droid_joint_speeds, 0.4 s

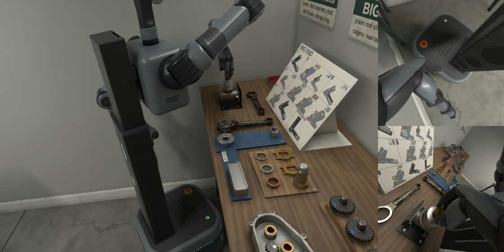R joints 119 33 -105 93 -56 104 1, 392 -12 1024, 0 -1 -100, -35 -94 1, 21, tips 16 28 123, 25 66 124, 6 66 124, -13 42 57. L joints -49 17 -18 88 29 -51 -26, -62 238 469, -75 -5 -66, -62 42 67, 96, tips 17 13 122, 29 -106 123, 6 -107 125, -18 -107 121. Torso joints 620. Base. Camera -265 -980 1501, 34 77 -54, 88 -46 -12

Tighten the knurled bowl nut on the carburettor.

[-0.17, 0.26, -0.20, -0.12, 0.84, -0.37, 1.44, 0.93, 0.000, 0.000, 0.000, 0.000, 0.000, 0.000, 0.000, 0.000, 0.000, 0.000, 0.000, 0.000, 0.00, 0.00, 0.00, 0.00, 0.00, 0.00, 0.00, 0.00, 0.000, 0.000, 0.000, 0.000, 0.000, 0.000, 0.000, 0.000, 0.000, 0.000, 0.000, 0.000, 0.000, 0.000, 0.000, 0.000]
